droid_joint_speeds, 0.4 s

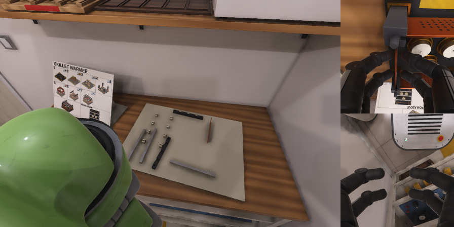R joints -5 -42 -6 135 147 105 62, 172 -190 768, 1 0 -100, 0 100 0, 34, tips 19 -25 130, 18 25 131, -18 25 131, -18 -25 130. L joints 98 -16 58 76 153 133 -18, 112 632 950, 33 23 -92, -52 86 2, 12, tips 19 14 146, 18 -14 147, -18 -14 147, -18 14 146. Torso joints 749. Base. Head 39 46. Camera 92 53 1597, 54 44 -72, 63 -77 0

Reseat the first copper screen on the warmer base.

[-0.01, 0.00, 0.00, 0.00, 0.00, 0.00, 0.01, 0.73, 0.000, 0.000, 0.000, 0.000, 0.000, 0.000, 0.000, 0.000, 0.000, 0.000, 0.000, 0.000, -0.03, 0.09, 0.34, -0.20, -0.59, 0.59, 0.27, 0.91, 0.000, 0.000, 0.000, 0.000, 0.000, 0.000, 0.000, 0.000, 0.000, 0.000, 0.000, 0.000, 0.000, 0.000, 0.000, 0.000, 0.00, 0.00]
